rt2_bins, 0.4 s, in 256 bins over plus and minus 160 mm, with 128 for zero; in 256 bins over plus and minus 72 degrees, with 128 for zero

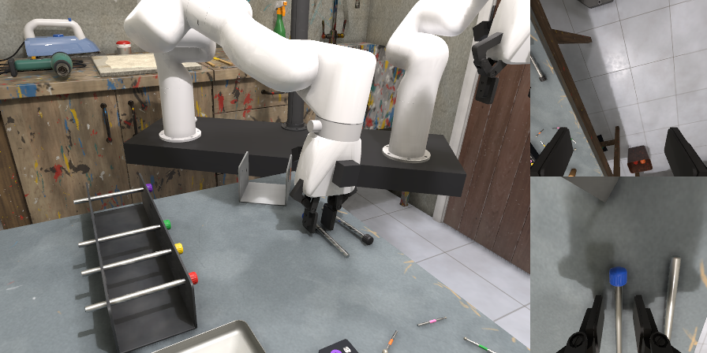R 521 130 30, 7 -10 -99, -60 79 -12, 31. L 449 406 247, 0 0 -100, -40 92 0, 89. Camera 1121 154 389, -88 -18 -43, -21 98 1

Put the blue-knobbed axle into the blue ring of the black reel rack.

0 128 128 128 128 128 129 255 128 128 128 128 128 128 0
